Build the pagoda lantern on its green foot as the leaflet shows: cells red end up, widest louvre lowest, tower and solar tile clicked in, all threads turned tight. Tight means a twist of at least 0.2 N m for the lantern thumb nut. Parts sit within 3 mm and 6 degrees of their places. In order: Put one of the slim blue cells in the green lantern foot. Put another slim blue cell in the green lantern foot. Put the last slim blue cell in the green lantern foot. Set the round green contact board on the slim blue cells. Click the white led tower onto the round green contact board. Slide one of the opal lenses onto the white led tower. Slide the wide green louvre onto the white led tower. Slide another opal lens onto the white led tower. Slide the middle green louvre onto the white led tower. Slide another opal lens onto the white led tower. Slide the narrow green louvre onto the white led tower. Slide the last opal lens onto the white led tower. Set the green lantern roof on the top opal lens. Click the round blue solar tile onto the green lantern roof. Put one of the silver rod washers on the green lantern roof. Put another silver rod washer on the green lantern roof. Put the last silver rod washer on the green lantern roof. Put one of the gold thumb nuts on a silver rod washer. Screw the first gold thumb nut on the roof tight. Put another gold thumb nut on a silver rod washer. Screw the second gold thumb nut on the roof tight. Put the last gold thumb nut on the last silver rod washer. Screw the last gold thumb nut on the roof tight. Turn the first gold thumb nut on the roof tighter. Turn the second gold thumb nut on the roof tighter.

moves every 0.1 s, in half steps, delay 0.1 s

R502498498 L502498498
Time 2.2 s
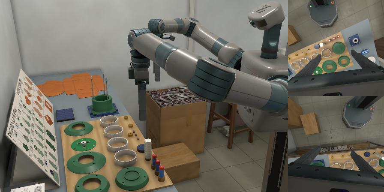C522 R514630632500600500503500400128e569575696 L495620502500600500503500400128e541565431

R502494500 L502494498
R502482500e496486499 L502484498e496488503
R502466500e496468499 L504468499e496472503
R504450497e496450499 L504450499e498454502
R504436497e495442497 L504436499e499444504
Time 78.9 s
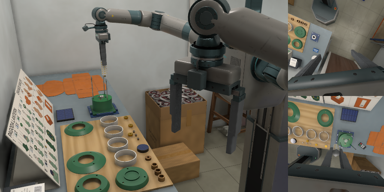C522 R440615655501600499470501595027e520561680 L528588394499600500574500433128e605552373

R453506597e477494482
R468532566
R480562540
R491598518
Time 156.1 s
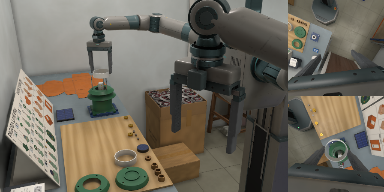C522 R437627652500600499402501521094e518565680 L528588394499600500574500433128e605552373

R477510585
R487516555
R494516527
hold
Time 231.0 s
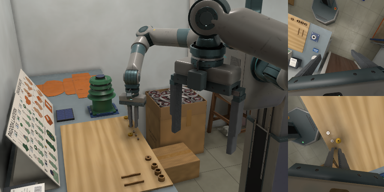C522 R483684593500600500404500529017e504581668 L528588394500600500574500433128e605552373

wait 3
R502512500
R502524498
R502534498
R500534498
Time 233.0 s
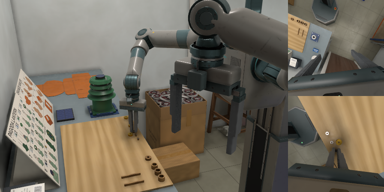C522 R483690592500600500404500529011e503585666 L528588394500600500574500433128e605552373

hold
hold
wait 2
R502480500
R500462502
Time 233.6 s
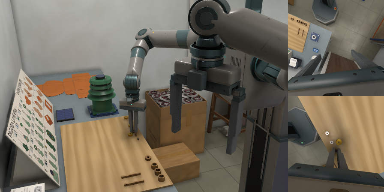C522 R483690593500600500404500529011e503585666 L528588394500600500574500433128e605552373

R497444507
R491436520
R479428546e532458535
R463418571500498500500e549456549
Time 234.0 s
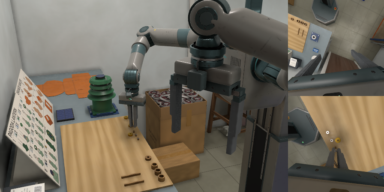C522 R482682594500600500404500529011e504582668 L528588394500600500574500433128e605552373

R452414593
R446410604500498500500
R445410608
R443410611502496500500
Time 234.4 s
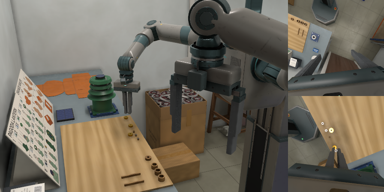C522 R474668608500600499404500528011e514575677 L528588394500600500574500433128e605552373

R443410609
R443410609502496500500
R445408608
R445408610
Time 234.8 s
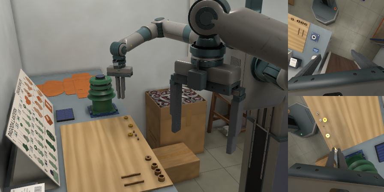C522 R464652628500600499404500526011e526572685 L528588394500600500574500433128e605552373

R445410610500498500500e522478511
R445412610e511482506
R441420613502496502500e504482501
R438430618e493484495
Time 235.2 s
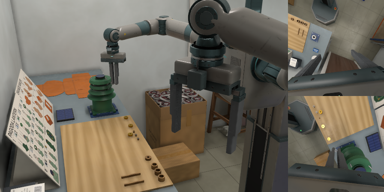C522 R456640643500600499403501525011e529570687 L528588394499600500574500433128e605552373

R435448624502496502500
R434466628
R432482631
R434494628502498502500
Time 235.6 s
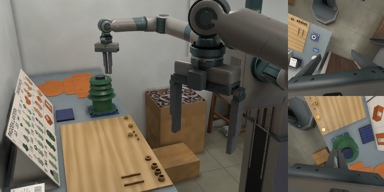C522 R445632663500600499403501523011e528568686 L528588394500600500574500433128e605552373

R445500608
R459504582504498501500
R476502549
hold
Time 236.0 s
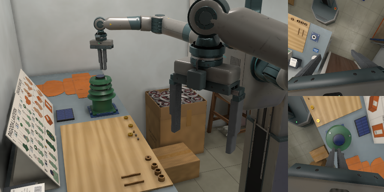C522 R436632680500600499403501522011e521567682 L528588394500600500574500433128e605552373

R497500509
hold
hold
hold
hold
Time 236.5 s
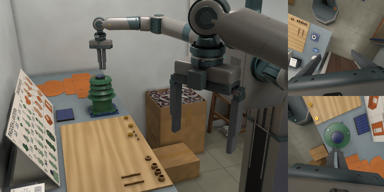C522 R435632682500600500403500522011e521567682 L528588394500600500574500433128e605552373

hold
R504496497
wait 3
R502498498
hold
hold
R502508500
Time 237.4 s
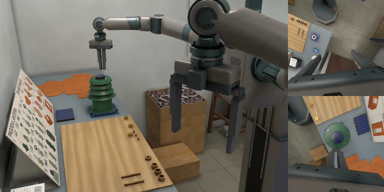C522 R435632681500600500403500522011e521567682 L528588394500600500574500433128e605552373

R504520499
R504526499
R504528499
R502522500
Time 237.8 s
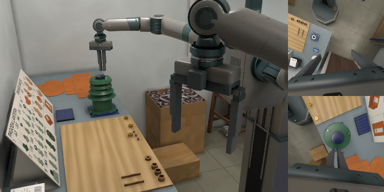C522 R436635681500600500403500522011e521568682 L528588394500600500574500433128e605552373

R502518500
R502514498
R502516498
R502518500
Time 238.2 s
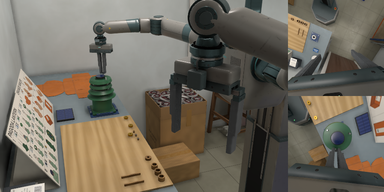C522 R435639681500600500403500522011e521569682 L528588394500600500574500433128e605552373

R502518500
R502512500
R502506500
hold
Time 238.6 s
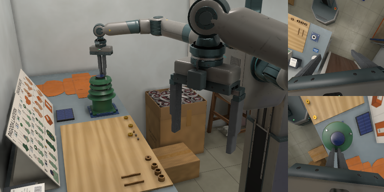C522 R435642681500600500403500522011e521570682 L528588394500600500574500433128e605552373

hold
hold
R504498499500500500510
R504498499500500500506
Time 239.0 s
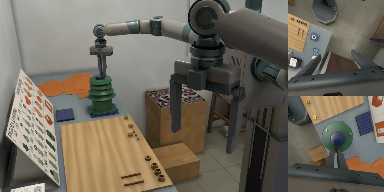C522 R435642681500600500403500522021e521570682 L528588394500600500574500433128e605552373

hold
hold
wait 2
R502480500
R504462497
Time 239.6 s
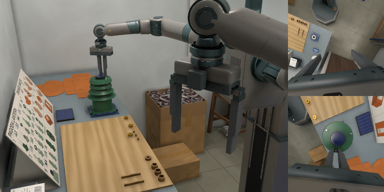C522 R436642681500600500403500522017e521570682 L528588394500600500574500433128e605552373

R508440485
R517430469500504500500e507476503
R532444438500510500500
R548466409500514500500
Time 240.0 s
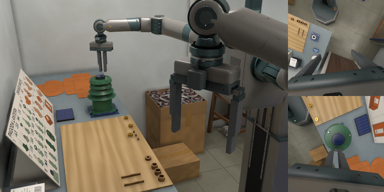C522 R437632677500600500403500524017e523567683 L528588394500600500574500433128e605552373

R560490387500518500500
R565504376498520500500
R566516374498520498500
R566530374498520498500
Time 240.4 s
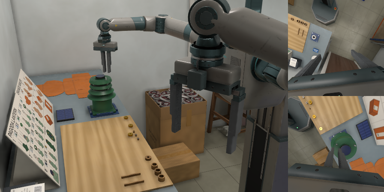C522 R445632661499600501405499533017e527568686 L528588394500600500574500433128e605552373

R565546378498520498500
R561558380498520498500e493502495
R560566385498520498500e485506492
R560570385498520498500e475506486
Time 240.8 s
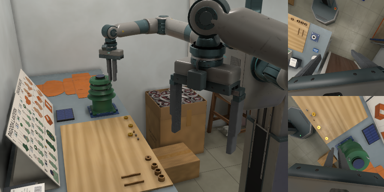C522 R456640639499600501410499544017e527569686 L528588394500600500574500433128e605552373

R560572387498520498500e468508481
R560574387498522500500e462508476
R559572389498522500500e457508473
R559572389498520500500
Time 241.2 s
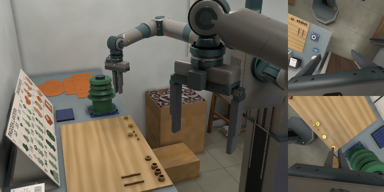C522 R464651624500600501415499553017e524570684 L528588394500600500574500433128e605552373

R559572389498520500500
R559572389498520500500
R559572387498520500500
R559572389498520500500e424522433
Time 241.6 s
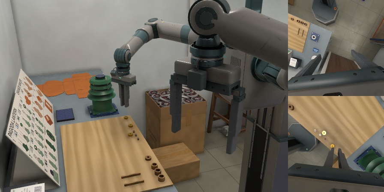C522 R473664603500600501423499563017e512573676 L528588394500600500574500433128e605552373

R559572389498520500500
R559572389498520500500
R557570391498520500500
R554566398498518500500
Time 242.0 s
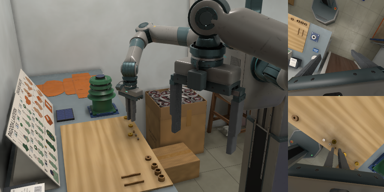C522 R482676586500600501430499572017e499578663 L528588394500600500574500433128e605552373

R545554416498516500500e445540426
R534538438
R520522464498506500500
hold
